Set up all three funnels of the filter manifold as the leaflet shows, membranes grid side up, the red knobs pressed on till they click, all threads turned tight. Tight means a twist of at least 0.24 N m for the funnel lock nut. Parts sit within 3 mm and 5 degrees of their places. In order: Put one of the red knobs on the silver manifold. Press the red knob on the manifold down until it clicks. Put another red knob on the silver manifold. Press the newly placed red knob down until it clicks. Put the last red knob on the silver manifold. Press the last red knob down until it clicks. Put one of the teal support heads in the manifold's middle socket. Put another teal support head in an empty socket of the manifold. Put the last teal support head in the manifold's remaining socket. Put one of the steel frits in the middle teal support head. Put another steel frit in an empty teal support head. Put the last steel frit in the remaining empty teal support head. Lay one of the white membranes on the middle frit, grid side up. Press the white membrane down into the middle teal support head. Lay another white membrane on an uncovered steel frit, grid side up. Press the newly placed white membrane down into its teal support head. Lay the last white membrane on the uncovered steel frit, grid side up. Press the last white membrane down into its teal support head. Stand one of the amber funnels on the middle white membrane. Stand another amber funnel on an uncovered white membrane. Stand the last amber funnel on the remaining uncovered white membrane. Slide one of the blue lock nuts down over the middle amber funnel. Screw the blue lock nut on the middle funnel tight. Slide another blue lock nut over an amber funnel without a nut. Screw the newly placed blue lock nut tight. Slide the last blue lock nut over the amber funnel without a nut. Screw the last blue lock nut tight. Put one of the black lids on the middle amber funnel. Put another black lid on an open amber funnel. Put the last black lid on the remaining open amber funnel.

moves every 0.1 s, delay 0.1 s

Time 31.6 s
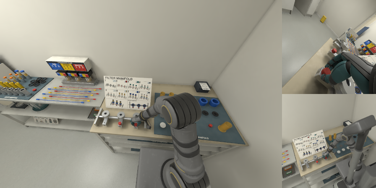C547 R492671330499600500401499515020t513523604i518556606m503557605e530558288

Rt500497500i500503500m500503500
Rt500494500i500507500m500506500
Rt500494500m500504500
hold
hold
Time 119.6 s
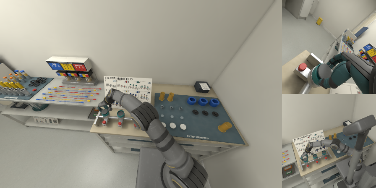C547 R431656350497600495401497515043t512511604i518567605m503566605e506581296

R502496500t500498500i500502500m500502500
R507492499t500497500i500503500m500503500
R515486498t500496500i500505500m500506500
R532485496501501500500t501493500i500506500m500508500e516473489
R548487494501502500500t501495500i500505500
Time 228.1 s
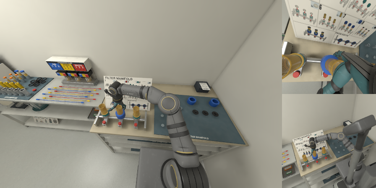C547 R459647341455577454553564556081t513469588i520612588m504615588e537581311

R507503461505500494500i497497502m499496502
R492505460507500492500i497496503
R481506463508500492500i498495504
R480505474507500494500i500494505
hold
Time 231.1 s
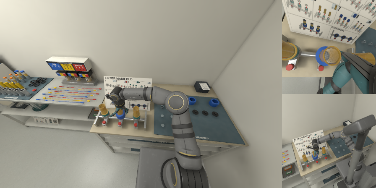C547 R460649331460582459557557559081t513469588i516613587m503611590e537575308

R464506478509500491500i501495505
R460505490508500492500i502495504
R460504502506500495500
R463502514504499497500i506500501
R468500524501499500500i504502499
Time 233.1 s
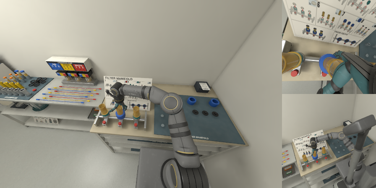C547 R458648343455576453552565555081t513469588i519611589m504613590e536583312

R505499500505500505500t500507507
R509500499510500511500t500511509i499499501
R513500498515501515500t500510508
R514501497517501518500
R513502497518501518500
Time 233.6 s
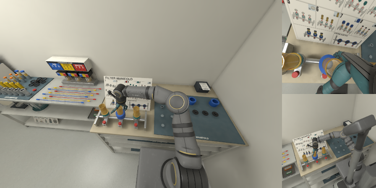C547 R460648343446575462545564562081t513479598i518611589m504611590e546577309

R512503496518500517500t500502501
R511504496519501515500t500502501
R509505496521503513500t500503501
R507507496521505510500t500503501
R505508496521507507500t500502501
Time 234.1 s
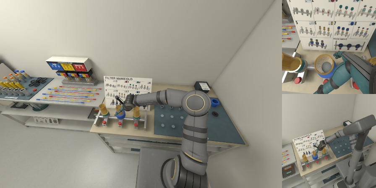C547 R464650343430569484534553578081t513483600i518610589m504611590e551565299

R503508496520509503500
R501508498520511501500t500501501
R498507501519513498500
R496506504519515495500t500497499i500498502m500499501
R494506505517517492500t500504501i500491506m500494503
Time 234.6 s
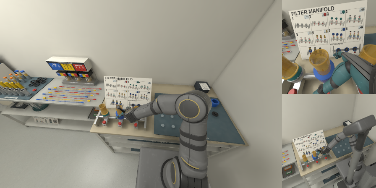C547 R464653343428568513544530585081t513485601i518610590m504611590e540561295

R494507505515517489500t500493495i500496503m500496503
R495509506514518488500t500498499i500493506m500492507
R496509506513517488500t500501501i500490507m500490508
R498507504510513490500i500487508m500489508
R500503502506508494500t500504502i500487507m500488507
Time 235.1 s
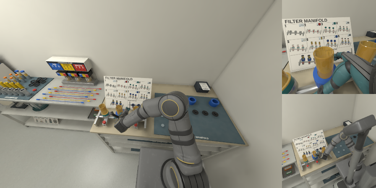C547 R463657346445572543566505575081t513484600i518598599m504600599e527569300

R501501501t500504502i500492504m500489505
Rt500505502i500496502m500495502
Rt500505502i500497501m500496501
Rt500520504i500490503m500495501
Rt500499500i500502500m500498501
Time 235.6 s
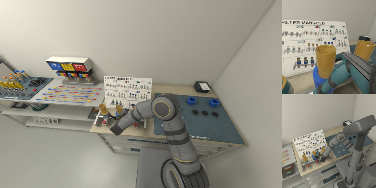C547 R463658347450572548569500572081t513491604i517587604m504588605e525571301

Rt500499500i500499500m500495500
R501499501t500498500i500495500m500491500
R501499502t500501500i500489500m500489500
Rt501500500i500498500m500489500
R500499501500503501500t500507502i500502500m500501500
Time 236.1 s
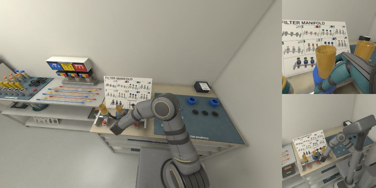C547 R463657347450572548569500572071t513494605i517578607m504578606e525571301

R499499499500510501500t500510502i500502501m499500500
R499499499500516501500t500513501i500497500m500499499
R499499500500521500500t501511501i500495501m500496500
R500500500500523500500t503510501i500495501m500494500
R499500499500523500500t504511501i499495500m500494500
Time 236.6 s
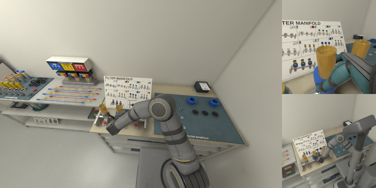C547 R462657347458572556581500559068t510499605i518579607m504578605e520575302

R499500499500523500500t505513501
R499500499499524500500t506515501i498495500m500493499
R499500499499524500500t507516501i498495500
R500500498499524500500t506516501i497494500m499493499
R500500497500521500500t507517501i496493500m499492499
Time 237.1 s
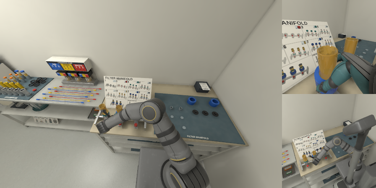C547 R462657348478572566595500531066t511499605i520578607m504578605e512582302

R500500498500515500500t507519501i496493500
Rt507520501i496492500
Rt508521501i496491500m500492500
Rt508523500i497490500
hold
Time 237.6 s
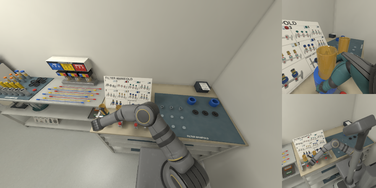C547 R462657347489572568599499516066t511499605i519578607m504577606e509585302

R501501500500502501500t509525500i497489500m499491499
R500501500500507501500t509526500i497488500m499490499
R499501500500514501500t509527499i496487500
R499501500500520501500t509529499i496486500m499489499
R498501500499523501500t511530499i496486500
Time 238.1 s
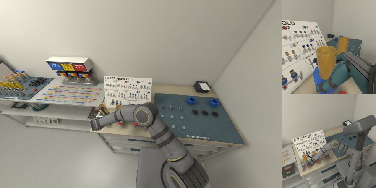C547 R462657347496572569600499506066t509499605i519578607m504578606e506588301

R499502502499519501500t512531499i496485500m500488499
Rt514532498i496484500
R501503502500507501500t516533498i495483500
Rt515535497i495483499m500487498
R501502501
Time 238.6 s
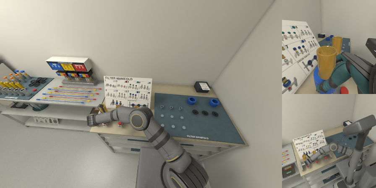C547 R462657347507572569600499491065t511500605i520577608m504577606e502593300

Rt512537496i495481499m500486498
Rt507522500i497489501m500491499
Rt501503500i500498501m500498500
Rt499499500i500501500m500501500
Rt499498500i500501500
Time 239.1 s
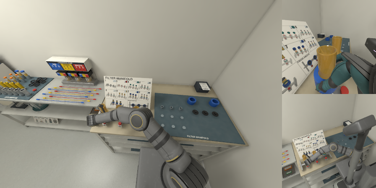C547 R462657347507572569600499490068t512498604i520579607m504579605e502593300

Rt500499501i499501500m500502501
Rt500499500i499502499m500502500
Rt500497500i499503498m500504500
Ri500503498
Ri500503498
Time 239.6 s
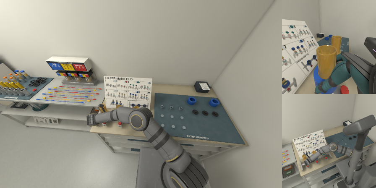C547 R462657347507572569599500489075t511494605i520581607m504582606e502594301

Ri500504497
Ri500504496
Rt500499500i499503498m500502500
R501496500t501499500i499504500m499504500
R501488500t501498500i499503501
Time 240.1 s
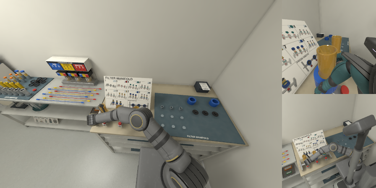C547 R462657347507572569599500489079t511493604i519585604m504585606e502593301

R501475500i499501501e502484494
R501460500e503475490
R501448500e504469485
R502441501e505467484
R510443503500501500500e509466484
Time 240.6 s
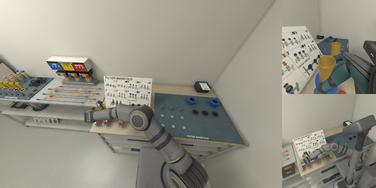C547 R462644347507572569599500489081t512492604i518586605m503587606e504584297

R527453507500505500500e519466490
R546467511500508500500i500502499
R559482515500510500500
R566494516500511500500
R567501517500512500500
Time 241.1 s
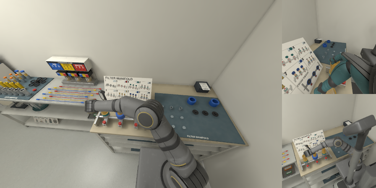C547 R476629351512572568598501481081t512492604i518584606m503587606e515571295

R568504517500513500500
R568504517500513499500
R568505516500512499500
R567506516500512500500
R560509515500510500500
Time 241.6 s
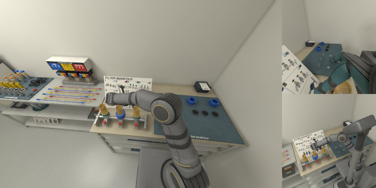C547 R507631358525572565593500463081t512492604i518584606m503587606e527565295

R547512511499508500500
R531513507499506500500
R517510504
hold
hold
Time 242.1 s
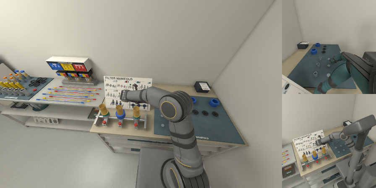C547 R520635361530573562590500456081t512492604i518584606m503587606e531564296

R501500500
hold
hold
hold
hold
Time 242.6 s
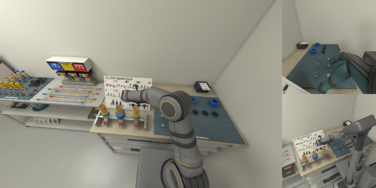C547 R520635361530573562590500456081t512492604i518584606m503587606e531564297

hold
B500503500
B500513500
B500529500
B499544500
